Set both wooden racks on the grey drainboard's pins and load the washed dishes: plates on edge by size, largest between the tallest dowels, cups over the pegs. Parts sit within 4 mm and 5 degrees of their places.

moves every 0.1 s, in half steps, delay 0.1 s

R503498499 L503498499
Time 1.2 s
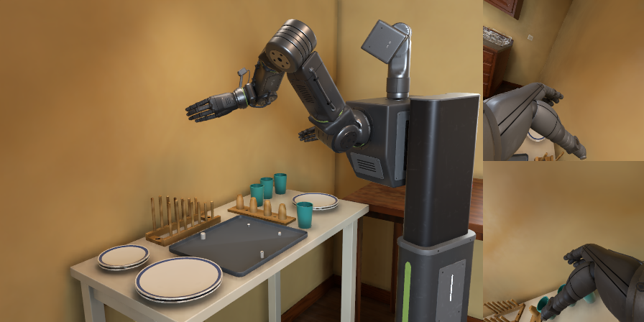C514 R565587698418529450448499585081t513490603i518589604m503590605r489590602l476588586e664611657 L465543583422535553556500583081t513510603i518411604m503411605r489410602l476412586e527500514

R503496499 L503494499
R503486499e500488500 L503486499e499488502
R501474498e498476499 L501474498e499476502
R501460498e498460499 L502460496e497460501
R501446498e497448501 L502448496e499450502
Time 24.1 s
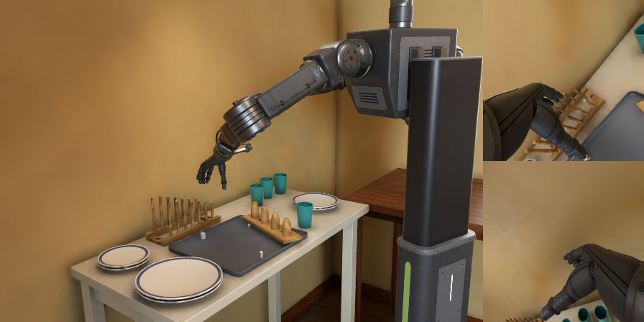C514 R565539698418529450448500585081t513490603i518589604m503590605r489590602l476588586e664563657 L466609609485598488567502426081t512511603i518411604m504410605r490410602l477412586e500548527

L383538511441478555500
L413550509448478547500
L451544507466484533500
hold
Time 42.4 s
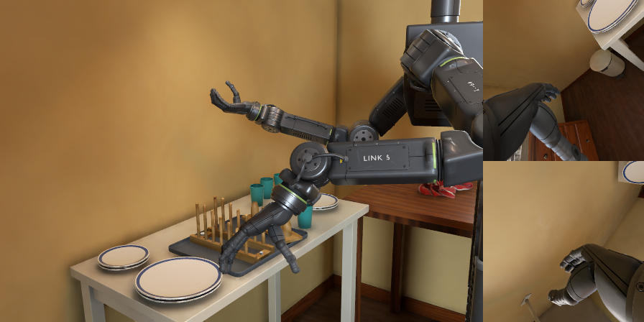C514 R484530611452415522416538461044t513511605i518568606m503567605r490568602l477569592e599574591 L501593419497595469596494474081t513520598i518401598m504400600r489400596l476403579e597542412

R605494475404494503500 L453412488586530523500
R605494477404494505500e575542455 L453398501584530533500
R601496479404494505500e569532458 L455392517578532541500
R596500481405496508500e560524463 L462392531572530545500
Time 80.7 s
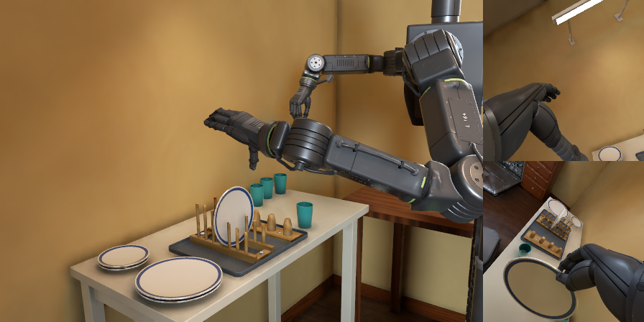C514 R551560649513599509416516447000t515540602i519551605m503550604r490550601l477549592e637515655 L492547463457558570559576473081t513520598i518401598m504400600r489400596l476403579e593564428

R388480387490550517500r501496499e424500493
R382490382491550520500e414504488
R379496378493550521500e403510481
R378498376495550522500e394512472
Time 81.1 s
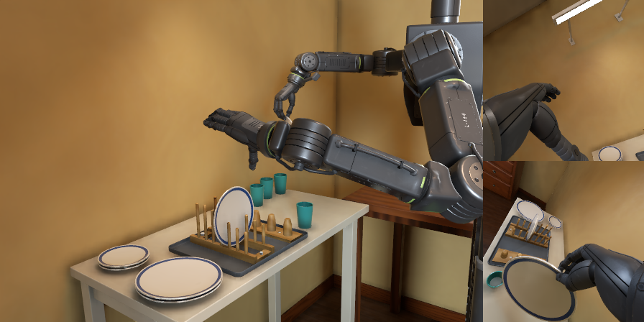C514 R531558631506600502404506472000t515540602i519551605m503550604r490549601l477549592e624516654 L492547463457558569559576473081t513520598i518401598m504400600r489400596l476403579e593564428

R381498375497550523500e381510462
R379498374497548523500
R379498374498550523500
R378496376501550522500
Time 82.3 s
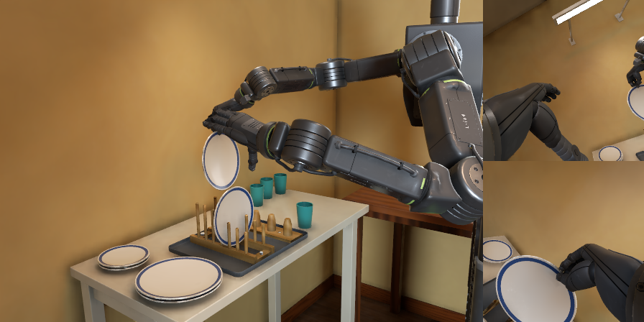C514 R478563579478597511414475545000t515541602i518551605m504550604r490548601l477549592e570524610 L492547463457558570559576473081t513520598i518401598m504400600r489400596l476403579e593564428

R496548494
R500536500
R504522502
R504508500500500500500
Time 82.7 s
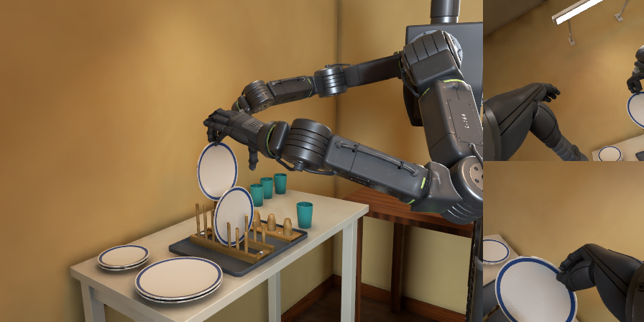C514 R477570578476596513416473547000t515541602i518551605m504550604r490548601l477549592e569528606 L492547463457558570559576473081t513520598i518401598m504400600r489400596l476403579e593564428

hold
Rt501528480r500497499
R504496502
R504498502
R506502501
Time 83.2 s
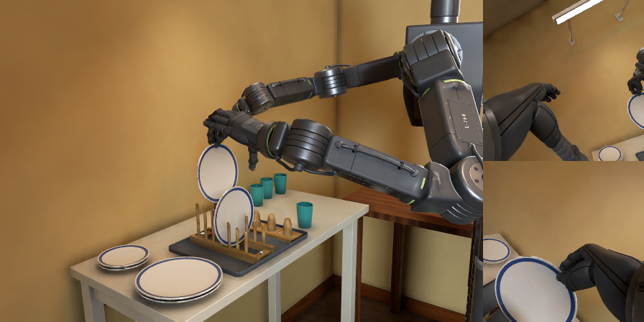C514 R477570578477596513416473547000t515541602i518551605m504550604r490548601l477549592e570528606 L492547463457558570559576473081t513520598i518401598m504400600r489400596l476403579e593564428

R510506498
R512508497500502500500
R514510498
R514512498
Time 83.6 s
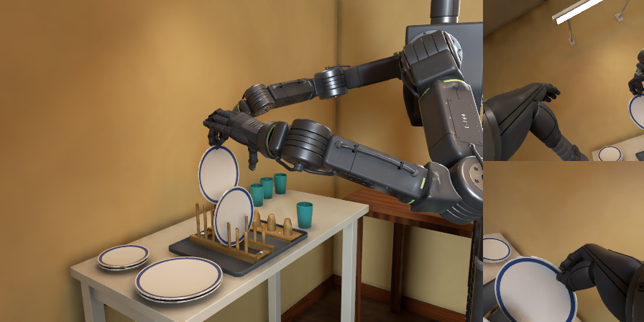C514 R478572577477596513416473548000t515541602i518551605m504550604r490548601l477549592e570529606 L492547463457558570559576473081t513520598i518401598m504400600r489400596l476403579e593564428

R512516497500502500500e500504496
R512520499e500506496
R510526498e501510494
R509534500e501516492
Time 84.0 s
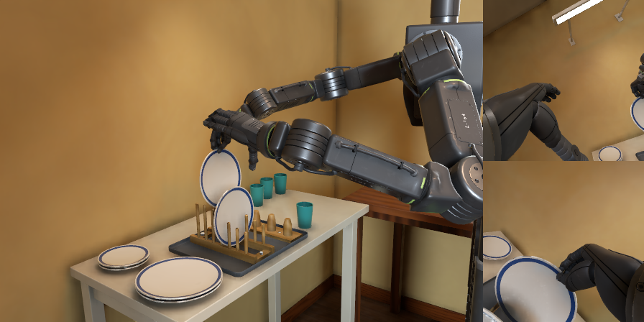C514 R479575577477596514417473549000t515541602i518551605m504550604r490548601l477549592e570530606 L492547463457558570559576473081t513520598i518401598m504400600r489400596l476403579e593564428

R508540497501500503500e503522488
R514546493504500506500t501527481e503526488
R519548487507500510500
R525550483510500513500
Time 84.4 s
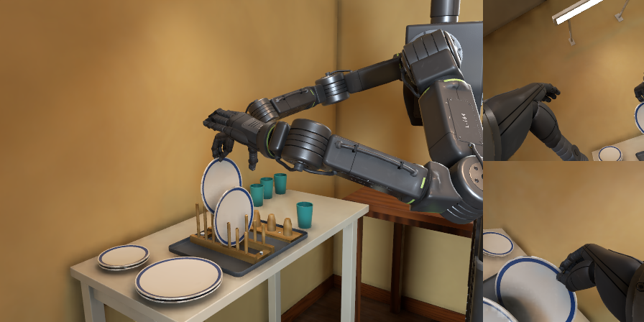C514 R481583576475596515417470548000t515541602i518551605m504550604r490548601l477549592e571534605 L492547463457558570559576473081t513520598i518401598m504400600r489400596l476403579e593564428

R526552481510500513500
R523556484509500510500
R518560488
R512560492
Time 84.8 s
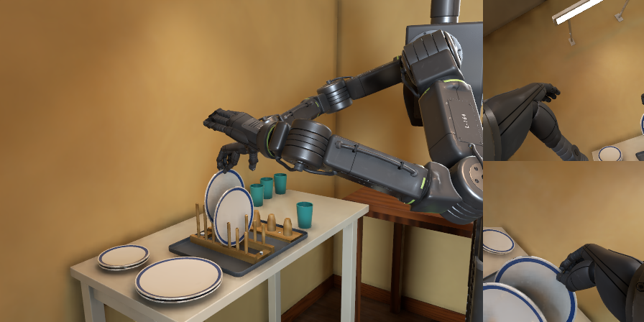C514 R484592573469593520419463547000t515541602i518551605m504550604r490548601l477549592e572540602 L492547463457558570559576473081t513520598i518401598m504400600r489400596l476403579e593564428

R508556497
R507548499
R507538499
R506524501
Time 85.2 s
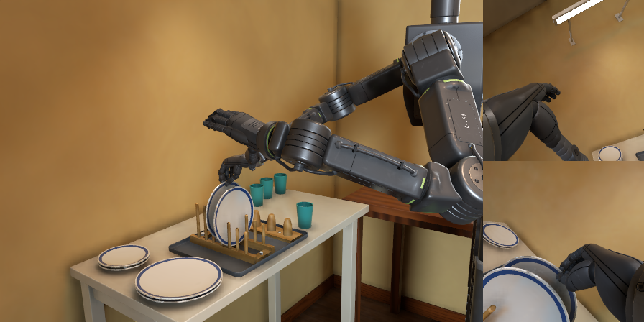C514 R484601573469593520419463546000t515541602i518551605m504550604r490548601l477549592e574544599 L492547463457558570559576473081t513520598i518401598m504400600r489400596l476403579e593564428

hold
R504502502
hold
Rt500527482r501496498
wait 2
R504500502t499521487i499482492m500494497r500498499
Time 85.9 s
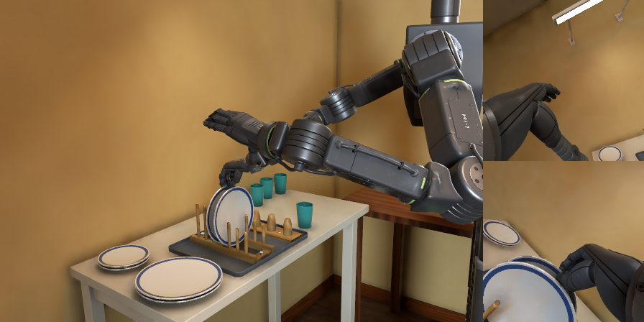C514 R484602573469593520420463546000t515540602i519552605m504550604r490548601l477549592e574545598 L492547463457558570559576473081t513520598i518401598m504400600r489400596l476403579e593564428

Rt499508496i500494498m500498499r500499500
Rt500499500i500501500m500501500r500501500
Rt500499500i499501500m500501500r500501500l500502500
Rt500498500i499502500m500502500r500502500l500503500
Rt499498500i500502500m500502500r500503500l500504500
Rt499493501i500504500m500505500r500505500l500506500
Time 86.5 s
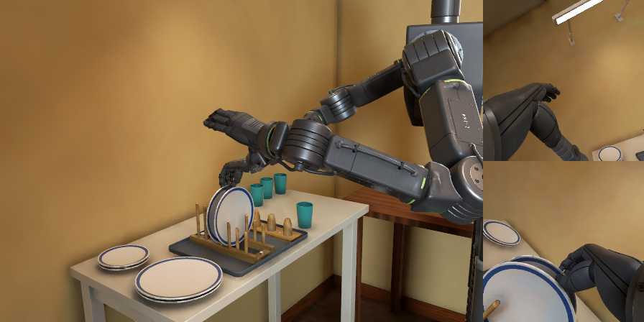C514 R485603573469593520420463546003t515538602i518555605m504552605r490550601l477552592e574545598 L492547463457558570559576473081t513520598i518401598m504400600r489400596l476403579e593564428

Rt498487501i500504500
Rt499488502m499502501r499503501
Rt499492501
R503496499t499496501m499498500
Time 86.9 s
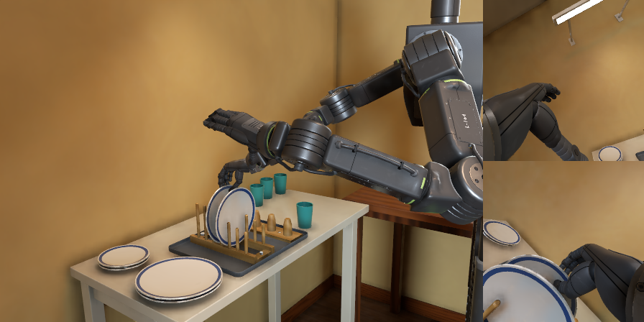C514 R485603573469593520420463546018t513526604i518559605m504556605r490554602l477557592e574545598 L492547463457558570559576473081t513520598i518401598m504400600r489400596l476403579e593564428

R502490501m500499500r500501500
R502478501
R504460502i500499500
R504442502i500497500
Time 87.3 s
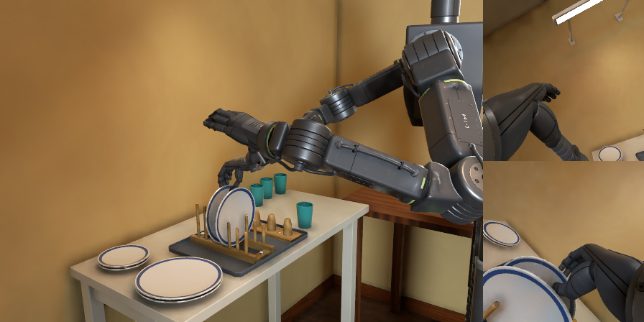C514 R484600573469593520419463546020t512524604i518559605m504555605r489555602l477557592e574544599 L492547463457558570559576473081t513520598i518401598m504400600r489400596l476403579e593564428

R504424502i500496500
R502412501
R504406502e488456523
R502406501e488454521
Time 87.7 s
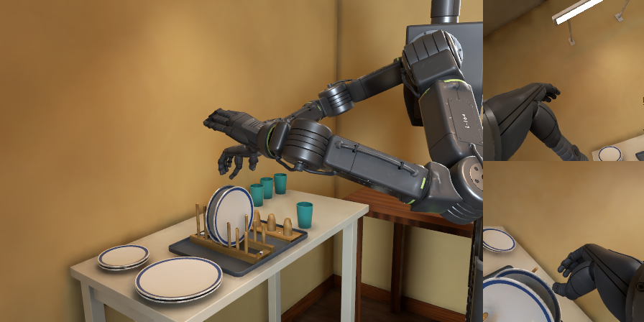C514 R484587573469593520420463546018t512524604i518555605m504555605r489555602l477557592e573539604 L492547463457558570559576473081t513520598i518401598m504400600r489400596l476403579e593564428

R504430502
R504460502
hold
hold
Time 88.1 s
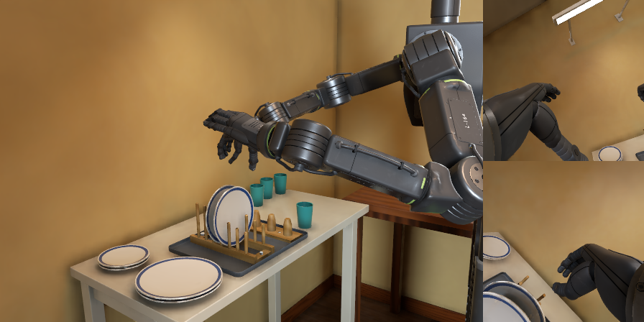C514 R485579573469593520420463547018t512524604i518555605m504555605r489555602l477557592e572535606 L492547463457558570559576473081t513520598i518401598m504400600r489400596l476403579e593564428

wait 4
R504498502
hold
hold
B501502499
B503507496
B505516492
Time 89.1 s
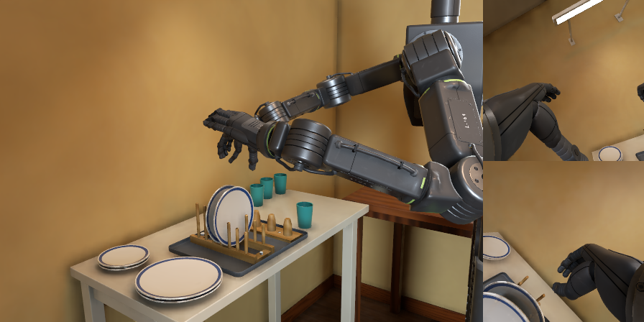C514 R484579573469593520420463547018t512524604i518555605m504555605r489555602l477557592e571535605 L491547463457558570559576473081t513520598i518401598m504400600r489400596l476403579e592564427

R501500498 B508525488
B512534484
B515541480
B517547477
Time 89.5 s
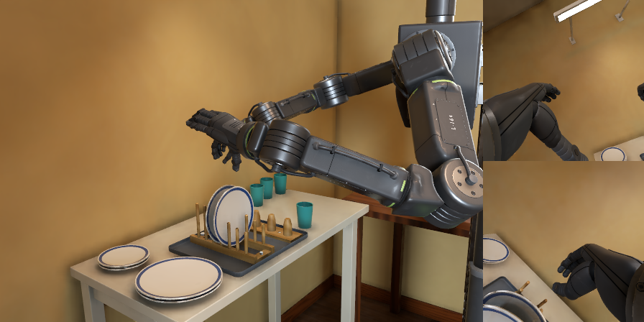C514 R477579570470593522422463550018t512524604i518555605m504555605r489555602l477557592e566535598 L479547460460558571558576471081t513520598i518401598m504400600r489400596l476403579e578564420

B518552475
B520556473
B522559471
B523560470
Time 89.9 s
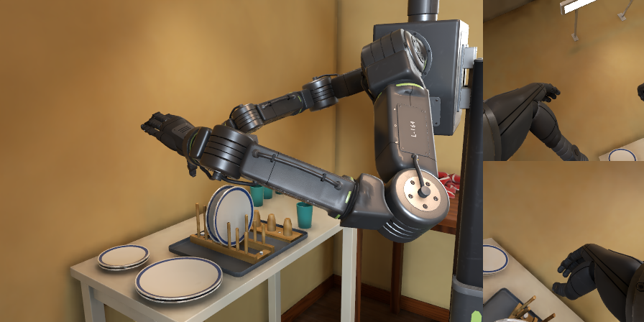C514 R465579564472593524426463556018t512524604i518555605m504555605r489555602l477557592e555535586 L458547454466558574555576466081t513520598i518401598m504400600r489400596l476403579e554564407

B522560470
B521559471
B521557472
B520554474
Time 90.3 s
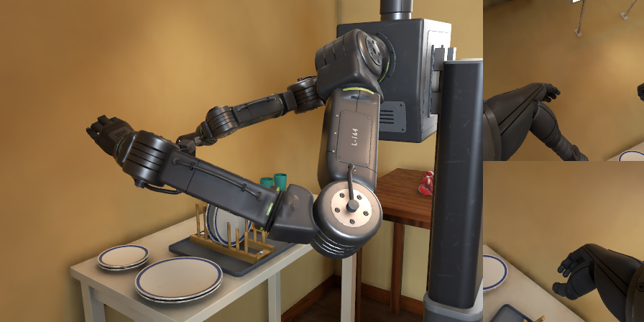C514 R450579560474593526431463562018t512524604i518555605m504555605r489555602l477557592e542535575 L434547451472558577552576462081t513520598i518401598m504400600r489400596l476403579e526564396

B517548477
B514542480
B512535483
B510527486
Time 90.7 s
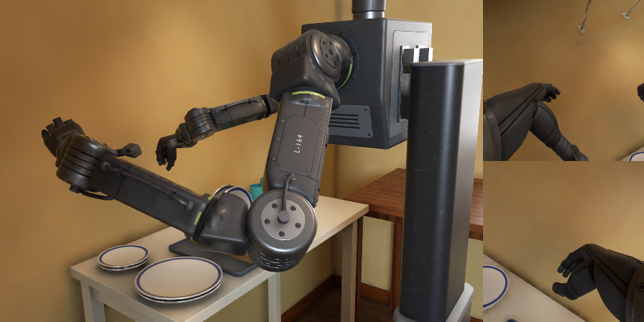C514 R439579557476593528435463566018t512524604i518555605m504555605r489555602l477557592e532535567 L417547449477558578550576459081t513520598i518401598m504400600r489400596l476403579e506564389

B507518491
B503510495
hold
hold
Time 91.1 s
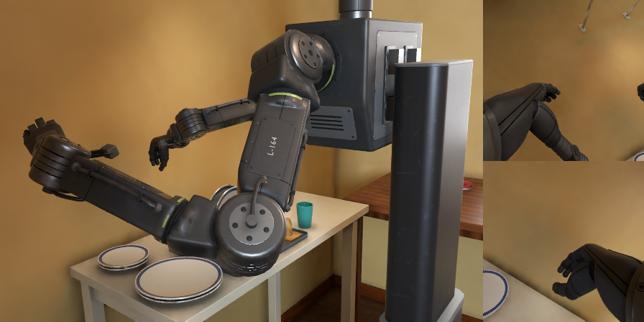C514 R436579557476593528436463567018t512524604i518555605m504555605r489555602l477557592e530535565 L412547450479558579549576458081t513520598i518401598m504400600r489400596l476403579e500564387

hold
hold
hold
hold
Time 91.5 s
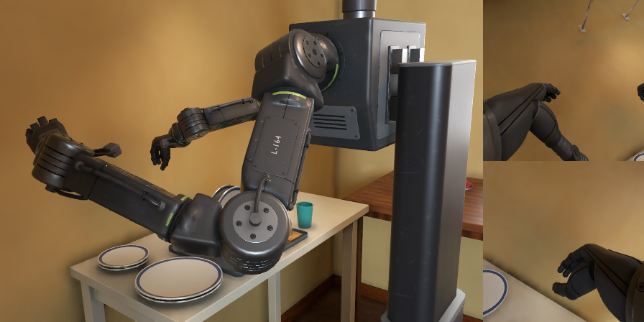C514 R436579557476593528436463567018t512524604i518555605m504555605r489555602l477557592e529535564 L413547450478558579549576458081t513520598i518401598m504400600r489400596l476403579e499564388

hold
hold
R511498505498498499500 L506502505497500501500i500499500m500501501l500501501
R535506520486492492500 L508526526488496503500t500495503i500505504m500506504r500506504l500506504
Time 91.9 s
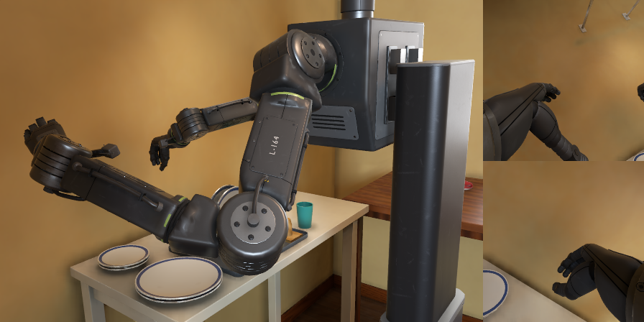C514 R437579557476593528436463567018t512524604i518555605m504555605r489555602l477557592e530535564 L412547450478558579549576458081t513520598i518400598m504401600r489400596l476403579e499564387

R566516538473484481500 L511556553473492506500t500490505i500511506m500512505r500511506l500510508
R599524562459476475500e601496598 L516588582459488508500t500489505i500514507m500513504r500512505l500510507
R624530575448472475500e627490607 L521606599450486508500i500514504m500512502r500512503l500509506
R638534583438472477500 L524620609445484511500t500492502i500510502m500510501r500511501l501508504e474478489
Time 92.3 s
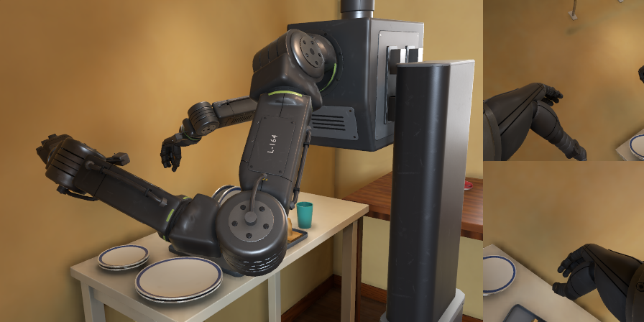C514 R449583564485599508426483565018t512524604i518555605m504555605r489555602l477557592e543535577 L413559460473570566550569447081t512510603i518414605m504414605r489413602l476414587e500562386

R646536585429476482500 L526626613442484512500t500491501i500509500m500512500r500512500l501507504e473516527
R648536586424484493500 L524628614442484512500t500493501i500511500m500513500r500511500l500509503e482564580
R650538586422494503500 L521628615441484509500i500512500m500512500r500511500l500508502e495596625
R653538588425506515500 L520626618440482506500t500493500i500513500m500512500r500512500l500511501
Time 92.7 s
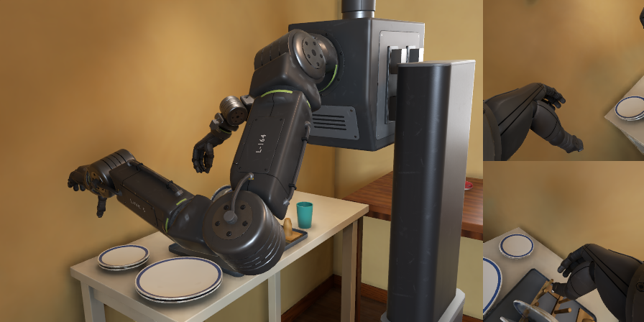C514 R472589576493595469419513557018t512524604i518555605m504555605r489555602l477557592e569534590 L417581477464585539551552432061t512502604i518428605m504429605r490427602l477427592e497568394

R655540589430518524500 L521626621438482505500t500488500i500512500m500512500r500512500l500510500
R658540588439532530500 L522628622439482504500t500489500i500512500m500512500r500512500
R659542586448544534500 L521628621440482502500t500489500i500510500m500507500r500510500l499508499
R660542582460554535500 L521630621439482499500t500489500i500505500m500505500r500505500l499507500e503538674
